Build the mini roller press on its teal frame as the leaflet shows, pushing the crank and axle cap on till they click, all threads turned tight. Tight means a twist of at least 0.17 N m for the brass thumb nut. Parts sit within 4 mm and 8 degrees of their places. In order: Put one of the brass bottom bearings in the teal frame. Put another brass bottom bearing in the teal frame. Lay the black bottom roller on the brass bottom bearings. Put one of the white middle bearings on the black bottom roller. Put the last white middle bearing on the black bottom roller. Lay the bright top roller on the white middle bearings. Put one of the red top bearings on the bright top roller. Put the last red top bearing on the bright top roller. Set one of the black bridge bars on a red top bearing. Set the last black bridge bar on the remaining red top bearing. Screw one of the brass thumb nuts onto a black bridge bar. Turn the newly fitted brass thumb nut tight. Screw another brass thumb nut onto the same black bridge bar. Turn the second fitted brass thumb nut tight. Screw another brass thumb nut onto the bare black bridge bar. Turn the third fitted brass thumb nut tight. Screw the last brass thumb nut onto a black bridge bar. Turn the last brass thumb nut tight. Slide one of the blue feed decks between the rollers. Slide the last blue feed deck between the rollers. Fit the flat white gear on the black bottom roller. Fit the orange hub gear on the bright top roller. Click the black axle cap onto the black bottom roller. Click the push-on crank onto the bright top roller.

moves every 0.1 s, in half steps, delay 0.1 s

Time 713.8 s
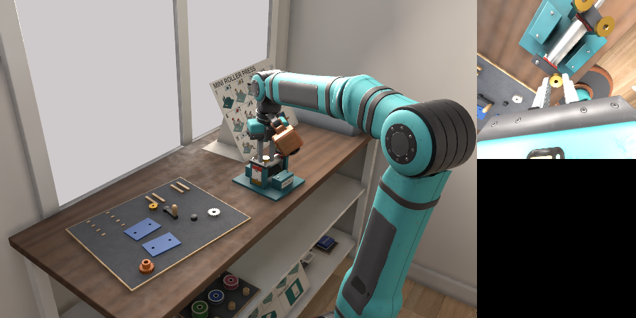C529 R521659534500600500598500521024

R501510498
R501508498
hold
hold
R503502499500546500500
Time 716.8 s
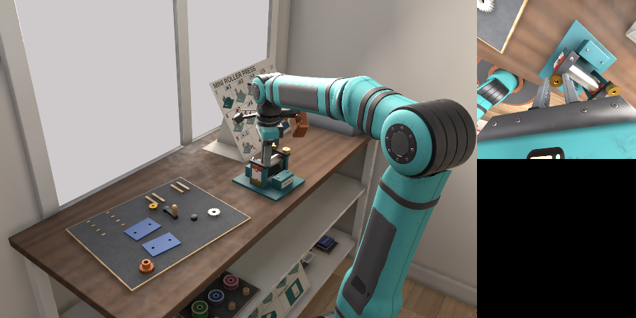C529 R521661534500600501508499600024

R500500496499640502500
R500500496499632502500
R499500497499594502500
R499500497500550500500
hold
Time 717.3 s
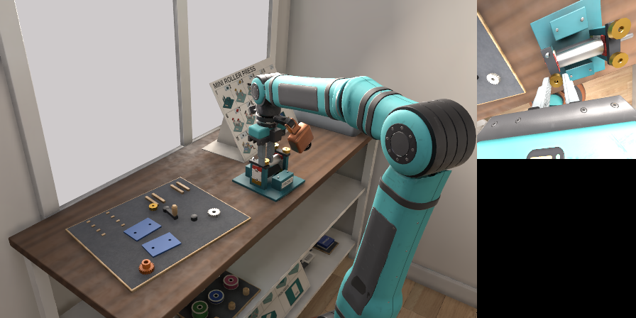C529 R521661534500600500576499565024

hold
hold
R501500498499500502510
R501500498499500502505
hold
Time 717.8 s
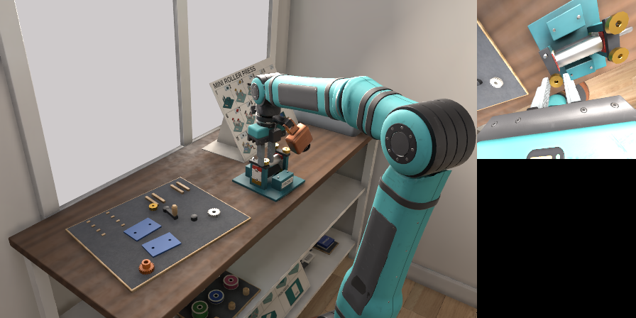C529 R521661534500600500579500562033

hold
R501498498500494500500
R501498498500454500500
R501498498500410500500
R501498498500376500500
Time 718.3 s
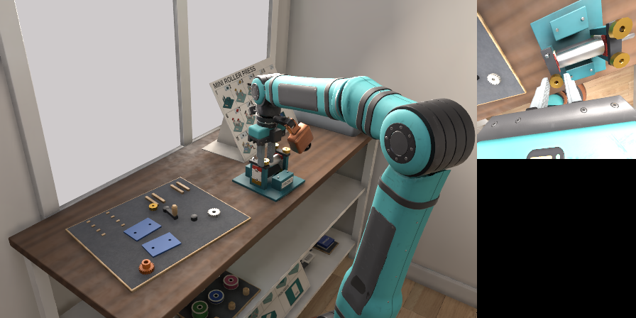C529 R521662534500600500569500572029

R501498498500364500500
R501498498500360500500
R501498498500360500500
R501498498502360501500
R501498498502360501500
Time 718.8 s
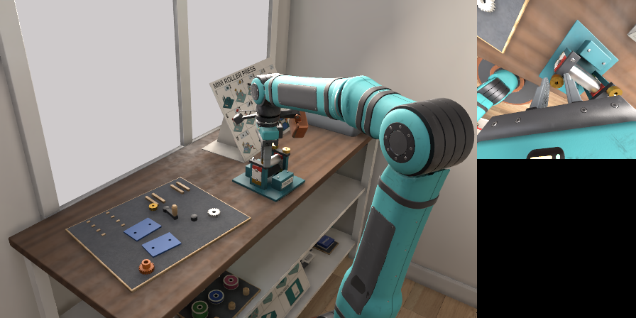C529 R521662534500600499476501597029

R502498497502360501500
R502496497500360500500
R502498497500360500500
R501498498500360500500
R501498498499360502500
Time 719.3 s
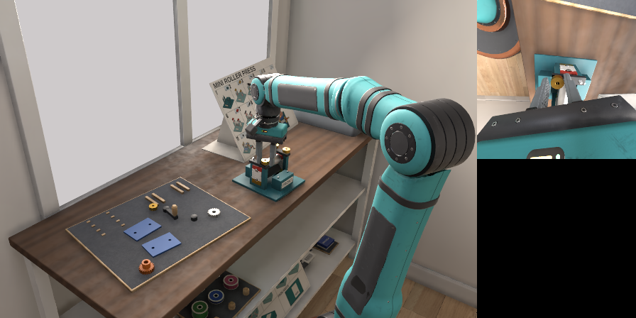C529 R521662534501600500402501518029

R501498498499360502500
R501498498499360502500
R501498498500360500500
R501496498500360500500
R501496498500360500500
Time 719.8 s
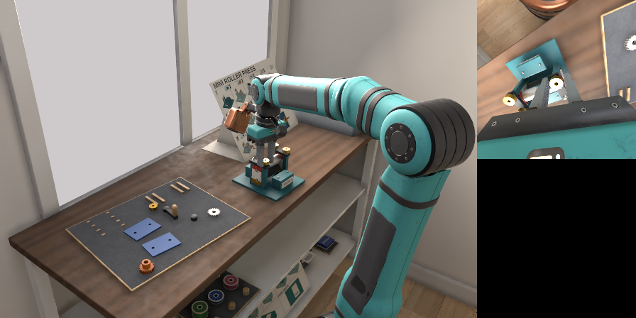C529 R521662534501600500428501431029

R503498499499360502500
R503498499499360502500
R503498499499360502500
R501498498500360500500
R501498498498360499500
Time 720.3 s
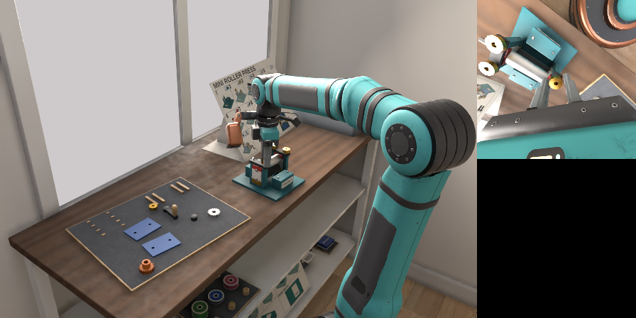C529 R521662534500600500524500403029

R501498498498360499500
R501498498498360499500
R501498498500368500500
R501498498500408500500
R501498498500452500500
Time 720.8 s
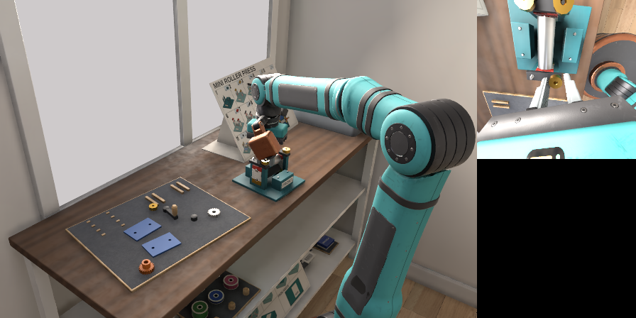C529 R521662534500600500595500469029

hold
R501498498500498500483
hold
hold
hold
R502498497500508500500
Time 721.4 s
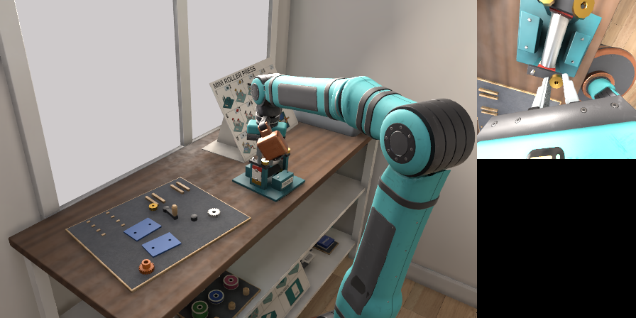C529 R521662534500600500598500482024

R502498497500546500500
R504498498500592500500
R504498498500626500500
R504498498500638500500
R504498498500640500500
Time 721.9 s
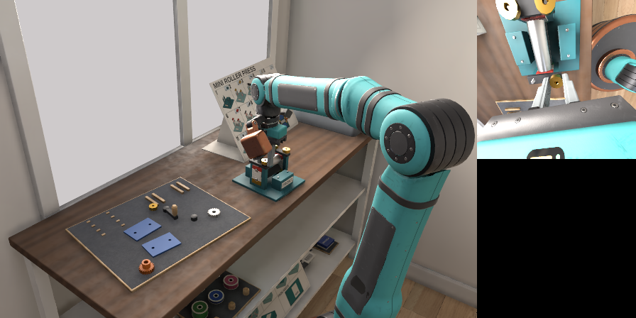C529 R520662534500600500576500435024

R504498498500642500500
R504498498501642498500
R505498496501642498500
R505498496500642500500
R505498496500642500500
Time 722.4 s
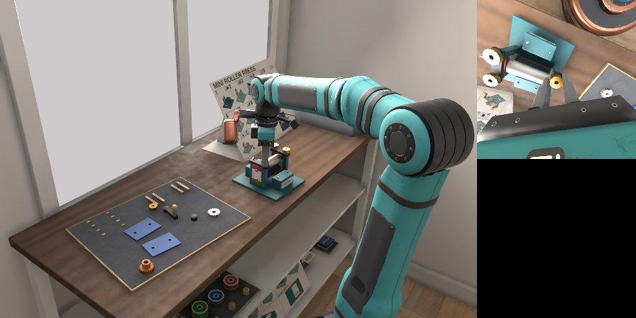C529 R520662534500600500482500402024

R505498496500642500500
R505498496501642498500
R503498495501642498500
R504498493500642500500
R504498493500642500500
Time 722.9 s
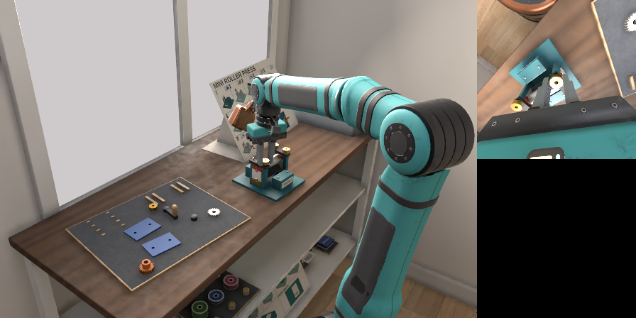C529 R520662534500600500406500466024

R504498493498642499500
R503498495498642499500
R503498495498642499500
R501498494498642499500
R501498494498640499500
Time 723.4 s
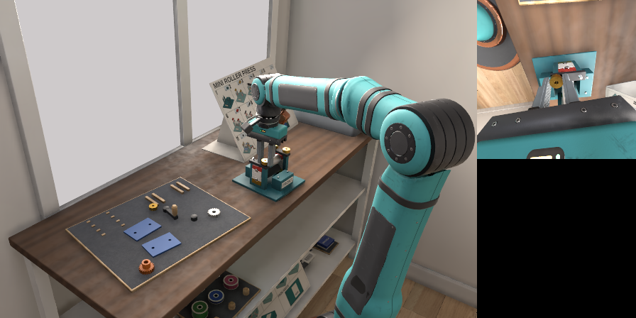C529 R521662534500600501424499565024

R501498494498640499500
R501498494500642500500
R500498496500642500500
R500498496500642500500
R500498496500642500500
